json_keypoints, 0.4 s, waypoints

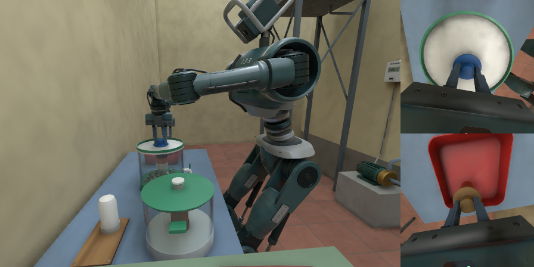R 446 -435 134, 0 1 -100, 100 -4 0, 31. L 456 -68 214, 0 0 -100, -100 5 0, 31. Base. Camera 384 775 441, -12 -96 -23, -99 13 -2
{"right": {"points": [446.3, -435.6, 253.5, 420.4, -433.9, 133.6, 471.2, -436.0, 133.4]}, "left": {"points": [455.7, -68.6, 334.4, 430.5, -66.9, 214.4, 481.3, -69.2, 214.5]}, "base": [0.0, 0.0, 0.000]}

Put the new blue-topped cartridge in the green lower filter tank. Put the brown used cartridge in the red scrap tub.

{"right": {"points": [445.3, -436.4, 249.5, 406.9, -434.3, 129.7, 482.6, -437.4, 129.3]}, "left": {"points": [455.0, -68.5, 328.5, 417.1, -66.3, 208.5, 492.9, -69.7, 208.5]}}
